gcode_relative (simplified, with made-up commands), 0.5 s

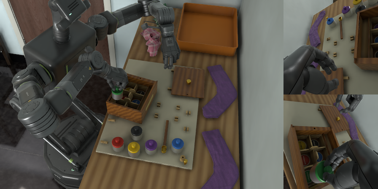R 324 14 167, -3 -4 -100, 56 83 -4, 9, tips 15 34 124, 24 58 125, 6 58 126, -10 43 56, -22 42 51. L 432 263 163, 0 0 -100, -71 70 0, 16, tips 15 -32 124, 24 -63 125, 6 -62 125, -10 -40 66, -21 -39 59. Camera 867 -646 1074, -35 56 -75, 85 53 0

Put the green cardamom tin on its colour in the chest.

T1 G91 G1 X0.7 Y-0.3 Z-74.0 A-0.4 B-1.2 C0.0 S0.0
T2 G91 G1 X0.0 Y0.0 Z0.0 A0.0 B0.0 C0.0 S16.5
